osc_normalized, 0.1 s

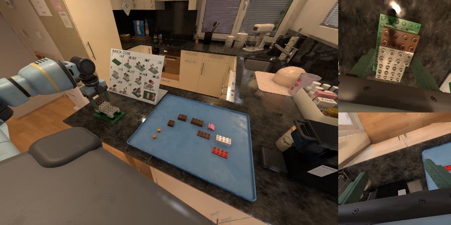R 289 -285 1169, 0 0 -100, 0 100 0, 110. L 397 612 993, 0 0 -100, 100 8 0, 70. Base. Head 30 43. Camera 150 41 1385, 64 36 -68, 49 -87 0

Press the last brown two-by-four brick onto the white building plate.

[0.000, 0.000, 0.000, 0.000, 0.000, 0.000, -1.00, 0.044, -0.107, 0.056, 0.000, -0.001, 0.054, -0.28, 0.000, 0.000, 0.000, 0.000, 0.000]
